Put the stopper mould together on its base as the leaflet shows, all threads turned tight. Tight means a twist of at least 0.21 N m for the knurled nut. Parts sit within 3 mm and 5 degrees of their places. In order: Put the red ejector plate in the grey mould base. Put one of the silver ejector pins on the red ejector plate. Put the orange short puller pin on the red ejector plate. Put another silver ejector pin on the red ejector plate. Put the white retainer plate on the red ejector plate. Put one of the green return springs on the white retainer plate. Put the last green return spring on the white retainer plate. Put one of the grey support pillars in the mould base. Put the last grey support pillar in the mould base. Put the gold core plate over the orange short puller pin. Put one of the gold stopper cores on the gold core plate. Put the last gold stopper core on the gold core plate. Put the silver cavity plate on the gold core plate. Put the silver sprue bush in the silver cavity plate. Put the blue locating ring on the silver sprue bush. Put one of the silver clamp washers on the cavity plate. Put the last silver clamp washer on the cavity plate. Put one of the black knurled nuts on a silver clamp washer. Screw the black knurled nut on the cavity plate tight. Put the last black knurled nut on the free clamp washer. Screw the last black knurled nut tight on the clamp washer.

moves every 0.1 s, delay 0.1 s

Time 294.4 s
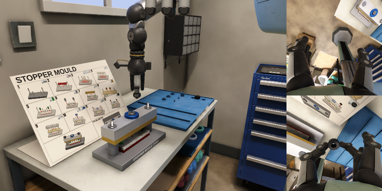C519 R493568464500600501493499600026t500476645i523578645m500520646r477579644e538462508 L510493346500600499516501599126t500576645i523426647m500426647r477426647e543406280

R487490450501485500500
R488490450501485501500
R490491449500485501500
R492491449500485500500
R493491449501485500500e482493453
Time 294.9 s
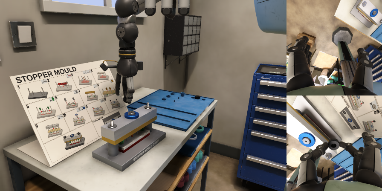C519 R485563436499600502464498593026t500476645i523578645m500520646r477579644e524460486 L510493346500600499516501599126t500576645i523426647m500426647r477426647e543406280

R492491449501485501500e483485449
R492491450501485501500e487486448
R493491456501486500500e491493454
R495493462500488500500e495497461
R496497473500492500500
